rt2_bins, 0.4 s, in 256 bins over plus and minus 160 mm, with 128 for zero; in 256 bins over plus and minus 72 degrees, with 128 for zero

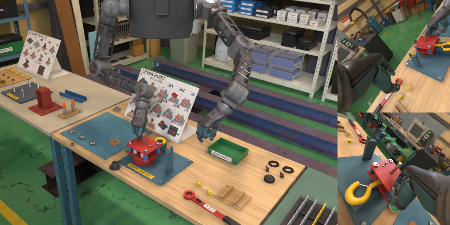R 437 -101 84, 0 1 -100, 96 -29 0, 4, tips 20 35 106, 18 62 108, 7 45 63, -10 43 56. L 667 166 215, -1 0 -100, -32 95 1, 17, tips 15 -25 125, 15 -70 125, 6 -43 74, -10 -40 66. Base. Camera 1833 -68 947, -88 6 -46, 6 100 2

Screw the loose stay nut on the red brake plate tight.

0 128 127 128 128 128 134 238 129 114 135 125 142 136 128 128 128 128 128 128 128 128 128 128 128 128 211 128 128 128 128 128 128 128 128 128 128 128 128 128 128 128
